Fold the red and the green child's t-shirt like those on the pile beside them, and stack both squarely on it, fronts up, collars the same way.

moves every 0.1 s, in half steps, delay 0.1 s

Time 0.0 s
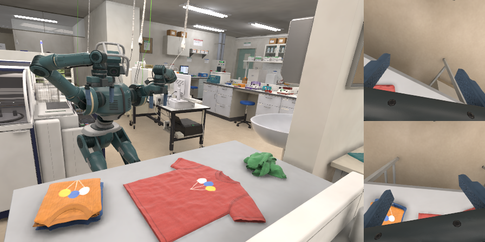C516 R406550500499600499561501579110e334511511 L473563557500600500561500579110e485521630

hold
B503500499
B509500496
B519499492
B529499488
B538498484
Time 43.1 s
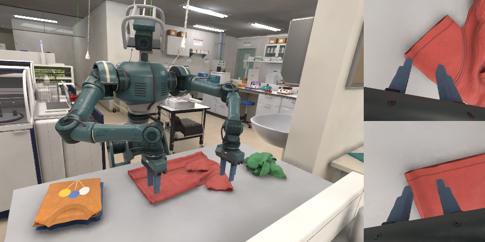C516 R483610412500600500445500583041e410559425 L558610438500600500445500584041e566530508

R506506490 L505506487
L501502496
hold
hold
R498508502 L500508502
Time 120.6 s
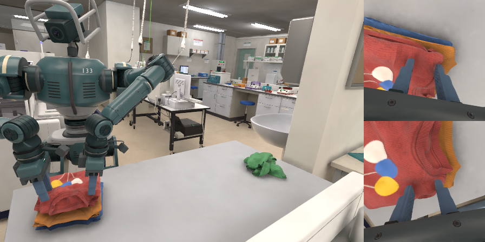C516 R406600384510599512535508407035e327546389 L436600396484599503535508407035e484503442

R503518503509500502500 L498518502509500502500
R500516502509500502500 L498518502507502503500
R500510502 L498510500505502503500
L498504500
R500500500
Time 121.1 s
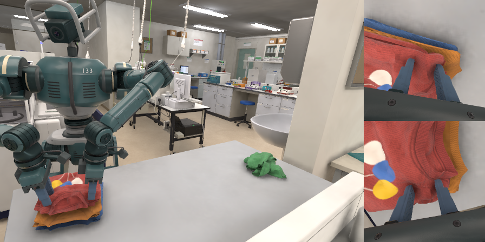C516 R407603385508598518536514408035e329547390 L436603396482598508534514407035e483507441

hold
hold
R500502500 L500502500
R500504500 L500504500
R500506502 L498506500
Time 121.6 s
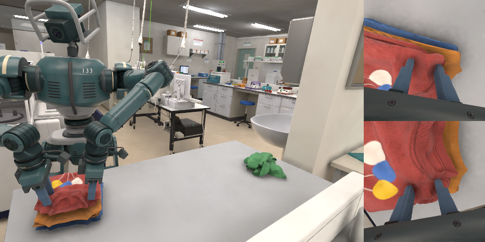C516 R407603385508598518536514408035e329547390 L436604396482598508534514407035e483507441

R500506502 L498506500
R500506502 L500506500
R500506500 L500506500
R502506500 L498506500
R502506500 L498506500
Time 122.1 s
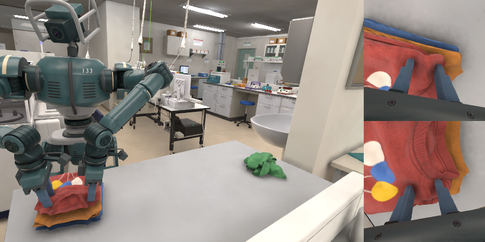C516 R407605385508598518536514408035e329548390 L435605396482598508534514407035e483508440

hold
hold
hold
hold
R500502502 L500502500
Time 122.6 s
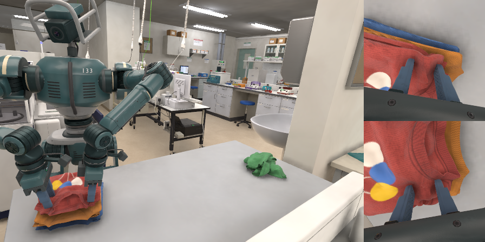C516 R407605385508598518536514408035e329548390 L435606396482598508534514407035e483508440

L500504500
R500504500
hold
R500504500 L500504500
hold
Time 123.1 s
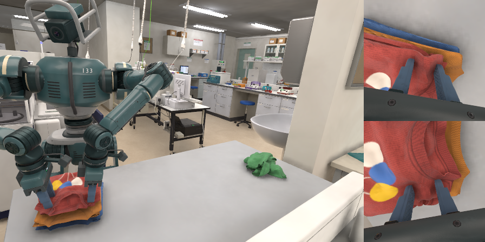C516 R407606385508598518536514408035e329549390 L435606396482598508534514407035e483509440

hold
R500500500500500500503 L500504500500500500504
R502498498 L500504498
R501500496500500500504 L501504496500500500505
R501502496 L501502496
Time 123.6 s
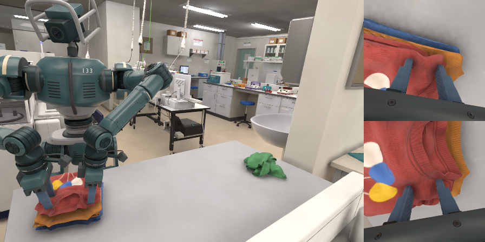C516 R407605385508598518536514408042e329548390 L435607396482598508534514407042e483509440

R501504496500500500504 L502502498500500500504
R503504495 L501504496
R503504495500500500503 L501504496500500500503
L501502496
R502502498500500500504 L501504496500500500504
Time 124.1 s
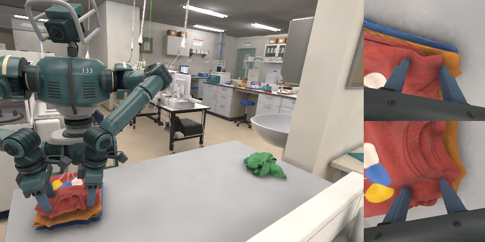C516 R408606384508598518536514408049e330549390 L436607395482598508534514407049e482510440

R501504496 L501504496
R503504495500500500504 L501504496500500500504
hold
R501502496500500500503 L502504498500500498504
R501504496 L501502496
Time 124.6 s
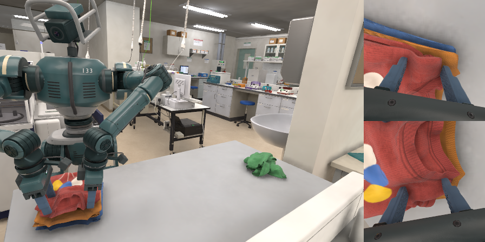C516 R408607383508598518536514408060e330549390 L436607394482598508534514407061e482510439

R503504495498500500504 L501502496500500500503
L501504496
R502502498
L502504498
hold
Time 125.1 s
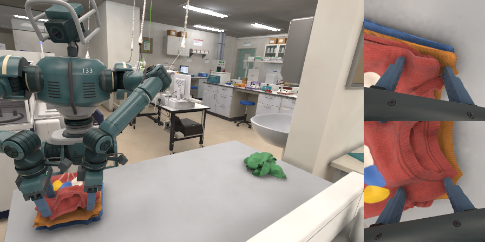C516 R408607382508598517536514408064e331549390 L436608393482598508534514407064e482511439

hold
R500492498 L502492498498500498500
R499482496498500498500 L503482497496500499500
R499468494 L503466495493498497500
R499456496495500497500 L503454497493498497500
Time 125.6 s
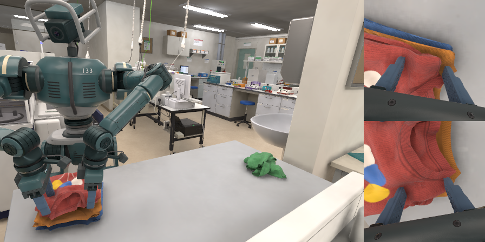C516 R408602382509598516536512407064e330547390 L437602392483598505535511407064e483508440

R500446498495500497500 L504444501493500497500
R500440502495500497500 L507440505
R503438503495500497500 L510438508496500499500
R504438507496500499500 L512438510495500497500
R507440511496500499500 L518438514495500497500
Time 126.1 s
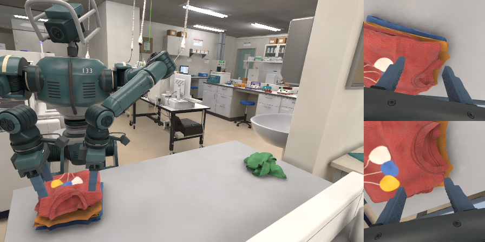C516 R409586383511599511536507407064e329540388 L439586394485599500535505406064e486497447

R507442515494500499500 L520440518496500499500
R510440516494500499500 L523440521496500499500
R511442520496500499500 L524442525495500497500
R511448520497500497500 L524448525495500497500
R510456518498500498500 L522458526496500499500
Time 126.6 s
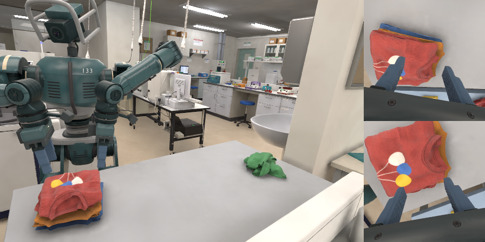C516 R411572387513599507536502407064e331533386 L445572400487599496535501406064e492487458

R510466516498500498500 L517468521
R509478512 L514478515
R503490505498500500500 L508490506500500500500
R500496502
L500500500
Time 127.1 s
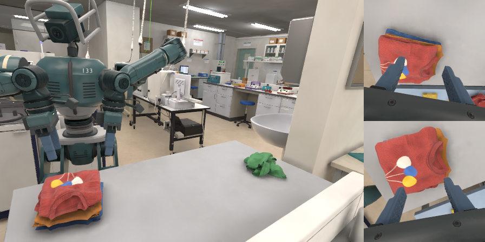C516 R413566389513599505536500407064e333530386 L448567403487599494535499406064e495485464

hold
hold
B500502500
B500505501
B499508502
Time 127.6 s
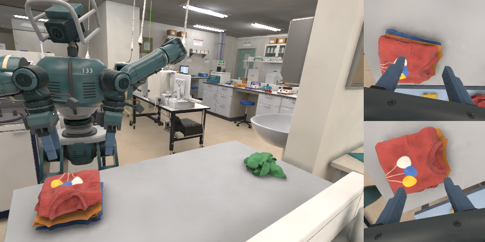C516 R414566390513599505536500407064e334530386 L449567403487599494535499406064e496485464

B499510504
L500500500 B498513504
B498517505
B498520505
B498522506
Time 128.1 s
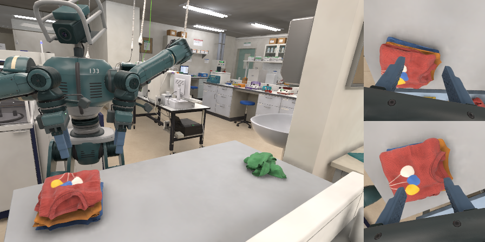C516 R424566394513599505537500407064e343530389 L459567409487599494537499407064e503485470

B497524507
B497527508
B497529509
B497531509
B496533510
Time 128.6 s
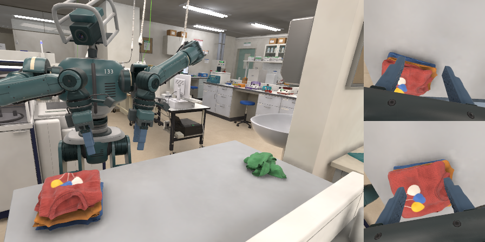C516 R441566403513599506540500409064e359530395 L475567418487599494540499408064e517485480

B496535510
B496537511
B496538511
B496538511
B496539511
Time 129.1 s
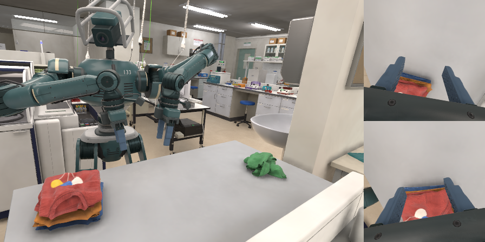C516 R462566415513599506544500410064e381530403 L496567431487599493543499410064e535485495

B496540511
B495540512
B495540512
B496540512
B496539511
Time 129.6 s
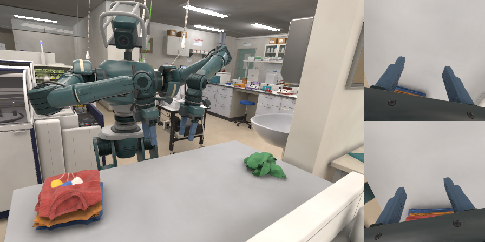C516 R483566427512599507548500412064e404530413 L516567445488599493547499412064e554485511

B496538511
B496537511
B496537511
B496535510
B496533509
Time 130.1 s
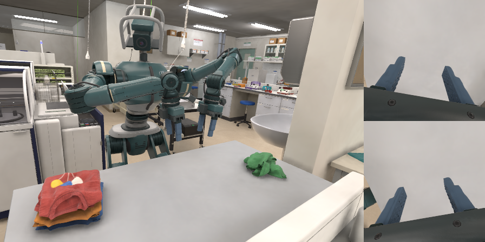C516 R504566440512599507551500414064e425530423 L536567460488599492551499414064e572485527

B497531509
B497530509
B497528508
B497525507
B498522506
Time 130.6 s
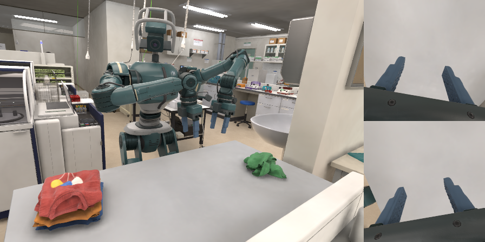C516 R519566451512599508554500416064e441530431 L551567472488599492553499415064e584485540

B498519506
B498517505
B498514504
B499511503
B500508502
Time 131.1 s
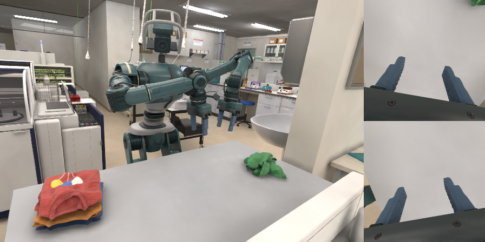C516 R528566458512599508555500417064e450530436 L559567479488599492555499416064e591485548

B500505501
hold
hold
hold
hold
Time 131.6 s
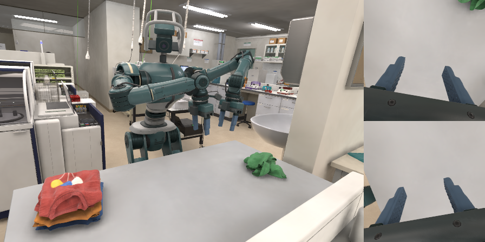C516 R528566458512599508555500417064e451530437 L560567479488599492555499416064e592485549

hold
L506500499500504500500
L512502497500510500500
L520504498500516498500
L528504498500520498503
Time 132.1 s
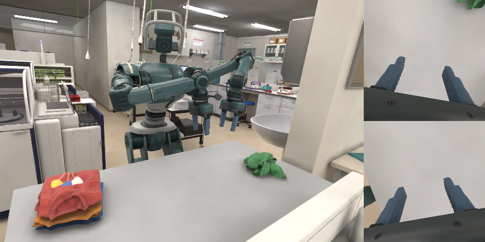C516 R528566458512599508555500417064e451530437 L563568478488599492547499412064e593487549

L534504496500524498500
L538504494499528496500
L539504493499530496500
L539504493499530496500
L540504495499528496500
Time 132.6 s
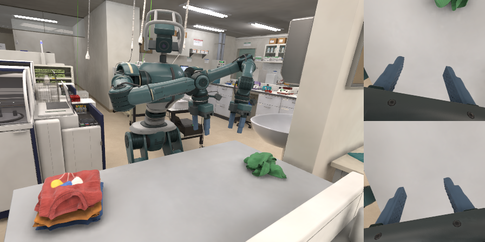C516 R528566458512599508555500417064e451530437 L572569477489599495525497403067e596491549

L538504496499528496503
L538506496502530498500
L539506493502530498503
L539506493499530496500
L539504493497530497500
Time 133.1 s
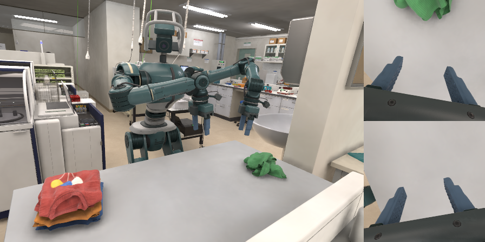C516 R529566458512599508555500417064e451530437 L583570475491600497498497400071e597495549

L540504495499528496500
L540504495499528496503
L538504494499530496500
L538504494499530496500
L539504493499530496500
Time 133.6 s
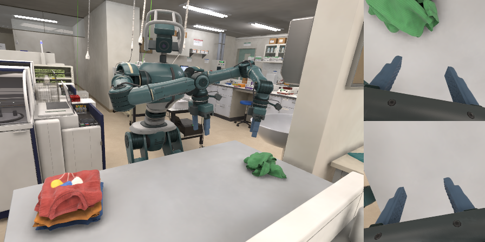C516 R528566458512599508555500417064e451530437 L594571474494600499468497405074e598498548

L540506495500530498500
L540506495500530498500
L538504494499528496503
L538504494499528496500
L539504493499530496500
